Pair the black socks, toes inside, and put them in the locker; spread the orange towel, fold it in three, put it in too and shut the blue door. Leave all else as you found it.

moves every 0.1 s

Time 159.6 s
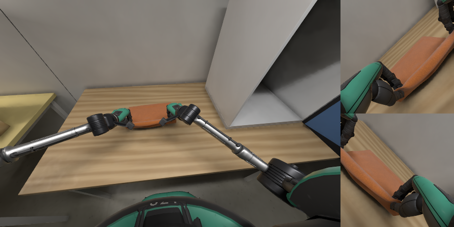C548 R504620354493598518462480590003t517536626i522553626m504554625r488548622l472549609e582589272 L448619346503598520488520403002t515467625i521451625m505450627r487453622l473451609e383555258 E494546

R496484545506499503500 L491484542506501499500e506496516
R495493546506499503500m500492496 L492494542507502499500
R494502545507499503500 L493502542507502500500
R494512543507499503500 L494513540507501500500
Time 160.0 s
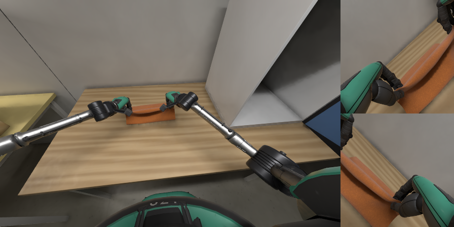C548 R501615375488596526462471588002t515536625i518554626m504554625r488548622l472549609e576586280 L445614366505596529486529405002t515467625i521450625m505450627r487453622l473451609e387555264 E494546

R494519540506499503500 L494519538506501499500
R495523535505499502500 L495525533505501499500
R495524530505500502500 L496526529505501500500
R496524524504500502500 L497527523505500500500
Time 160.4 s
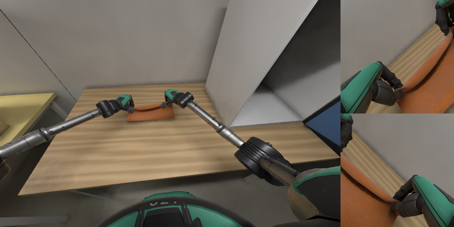C548 R499622388485594532461465585002t515536625i518554626m504554625r488548622l472549609e568584286 L443622379506594534485535408002t515467625i521450625m505450627r487453622l473451609e395562271 E494546

R497523519503500501500 L497525518504500500500
R498514511 L498517510
R499506503502500500500
hold
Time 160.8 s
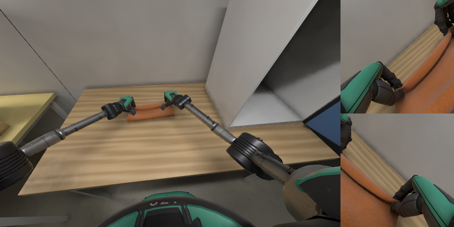C548 R498629395484592535461462584002t515537625i518554626m504554625r488548622l472549609e563583288 L442630386507592538485539409002t515467625i521450625m505450627r487453622l473451609e401566274 E494546

hold
hold
Rt503532486l500501500 L500501500t503469487m500511494
Rt502519492i502492496m501501499r499509502l498508502 Lt502481493i500506497m499500497r499490502l497491502
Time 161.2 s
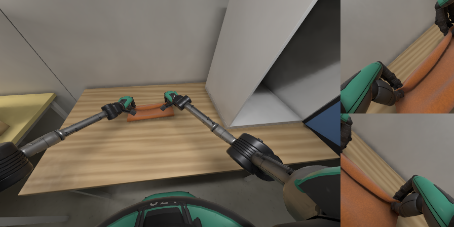C548 R498630395484592536461461583002t515537625i518554626m504554625r488548622l472549609e563583288 L442630386507592538485539409002t515467625i521450625m506450627r487453622l473451609e400566274 E494546

R500499500t500492499i503517501m500516501r499524502l497523503 L500499500t500507500i501482502m498481500r498476503l498480503
Rt499472500i502528500m500527501r499532500l500536500 Lt500525500i500466501m498466500r498465501l498468501
Rt499468500i501530499m500524500r500525499 Lt500530500i499468499m499473499r501471499l502470498
Ri500520498r501513498 Lt500523499i499480498m500485498
